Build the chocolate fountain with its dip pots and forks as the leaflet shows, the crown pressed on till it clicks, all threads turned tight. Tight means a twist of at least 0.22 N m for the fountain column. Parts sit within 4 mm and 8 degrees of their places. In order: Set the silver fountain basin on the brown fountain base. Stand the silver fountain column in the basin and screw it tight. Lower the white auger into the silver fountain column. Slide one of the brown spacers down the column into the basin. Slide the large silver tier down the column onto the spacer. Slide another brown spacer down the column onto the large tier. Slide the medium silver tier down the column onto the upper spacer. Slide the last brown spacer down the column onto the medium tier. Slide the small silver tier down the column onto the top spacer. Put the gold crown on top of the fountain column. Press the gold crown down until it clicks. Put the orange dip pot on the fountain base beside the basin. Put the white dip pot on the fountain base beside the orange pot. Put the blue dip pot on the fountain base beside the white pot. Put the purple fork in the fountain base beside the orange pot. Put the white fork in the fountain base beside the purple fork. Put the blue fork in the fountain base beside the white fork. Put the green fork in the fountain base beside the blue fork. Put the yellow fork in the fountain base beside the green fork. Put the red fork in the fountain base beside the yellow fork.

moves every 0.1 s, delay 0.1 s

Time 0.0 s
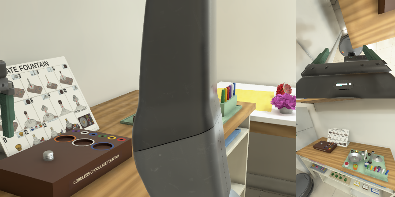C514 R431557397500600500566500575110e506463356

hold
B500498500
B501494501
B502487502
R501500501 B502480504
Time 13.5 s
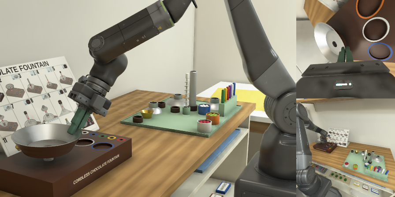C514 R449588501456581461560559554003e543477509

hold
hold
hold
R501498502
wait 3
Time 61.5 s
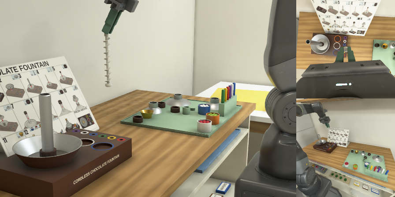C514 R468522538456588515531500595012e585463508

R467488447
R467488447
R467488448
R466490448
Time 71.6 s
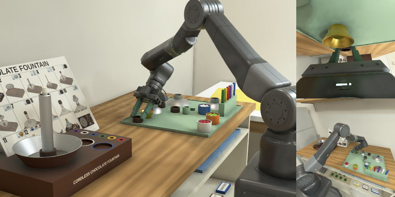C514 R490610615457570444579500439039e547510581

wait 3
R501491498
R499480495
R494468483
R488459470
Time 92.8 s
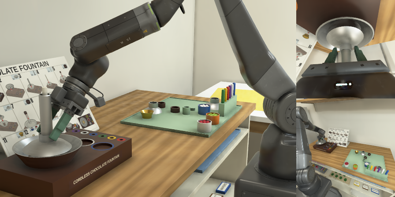C514 R435585489452577457567500426056e536482505

R502499500
hold
R505494503
R508488507
R515480516
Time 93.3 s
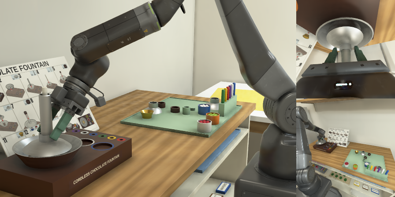C514 R436584490452577457567500426056e537481505

R521474525499501500500
R525477539499502500500
R527486550500503500500
R526494556500503500500
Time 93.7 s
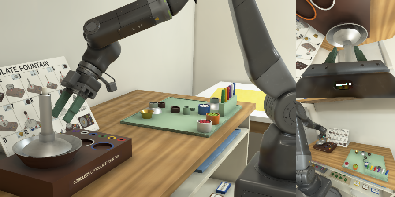C514 R444575500451576457566500424056e547475510

R526498558500504500500
R525501559500504500500
R524503559501504500500
R524505558501505499500
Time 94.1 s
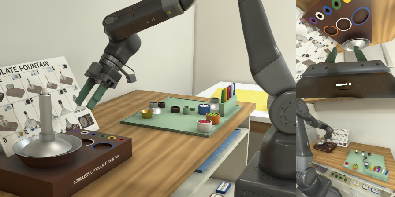C514 R455574525449576460561500421056e554472519

R524505558500506500500
R523505558500506500500
R523506558501505500500
R523506558501505500500
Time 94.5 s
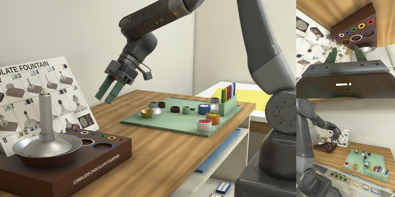C514 R465576548446576464555500417056e557473528

R523507558500506500500
R522507558500506500500
R522507558500506499500
R523507558501506499500
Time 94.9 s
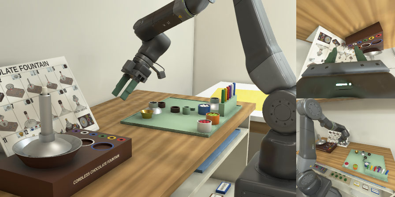C514 R476580577443576469547500412056e558476540

R523508558501506500500
R522508558501506500500
R522508558500506500500
R522508557500506500500
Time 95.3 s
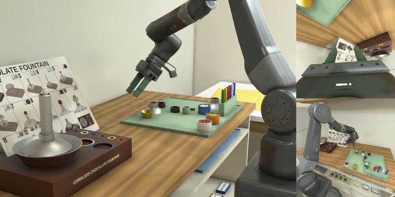C514 R487583603441577475539500408056e560481553

R522509557501506500500
R522509557501506500500
R521509558500505500500
R521509557500505500500
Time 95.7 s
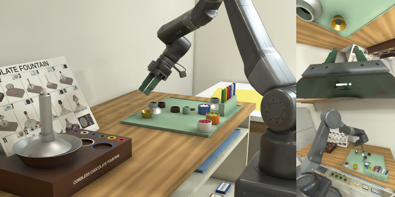C514 R497587628439577480531500405056e562489568

R522510557501505500500
R522511556501504500500
R521512555501504500500
R518512548
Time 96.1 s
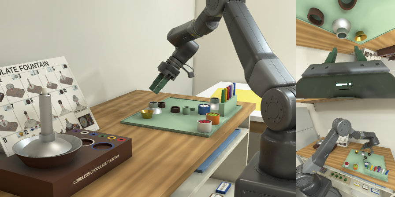C514 R507592654438577484525500403056e565501583

R515512539500503501500
R510511525
R505509513501501500500
R502504505
